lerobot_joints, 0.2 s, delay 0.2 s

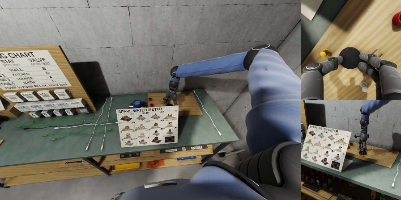R joints 90 50 -118 96 -63 -3 110, 742 -397 38, 0 0 -100, 91 42 0, 47, tips 0 -35 176, 15 34 178, -15 35 178. Torso joints 829. Base. Head -16 46. Camera 135 -30 825, 66 -19 -72, -28 -96 0
{"j1.pos": 90.2, "j2.pos": 50.3, "j3.pos": -117.6, "j4.pos": 96.4, "j5.pos": -62.6, "j6.pos": -3.3, "j7.pos": 110.4, "grip.pos": 31, "thumb_x.pos": 0.0, "thumb_y.pos": -34.9, "thumb_z.pos": 176.2, "index_x.pos": 15.2, "index_y.pos": 34.3, "index_z.pos": 178.1, "middle_x.pos": -15.2, "middle_y.pos": 34.5, "middle_z.pos": 177.8, "t1.pos": 828.6, "forward.pos": 0.0, "left.pos": 0.0, "turn_left.pos": 0.0, "pan.pos": -16.0, "tilt.pos": 46.0}

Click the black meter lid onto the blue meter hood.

{"j1.pos": 90.4, "j2.pos": 50.5, "j3.pos": -117.4, "j4.pos": 96.8, "j5.pos": -62.7, "j6.pos": -3.4, "j7.pos": 110.5, "grip.pos": 21, "thumb_x.pos": 0.0, "thumb_y.pos": -25.9, "thumb_z.pos": 173.2, "index_x.pos": 15.2, "index_y.pos": 26.3, "index_z.pos": 176.1, "middle_x.pos": -15.2, "middle_y.pos": 26.5, "middle_z.pos": 175.8, "t1.pos": 828.7, "forward.pos": 0.0, "left.pos": 0.0, "turn_left.pos": 0.0, "pan.pos": -15.9, "tilt.pos": 46.0}
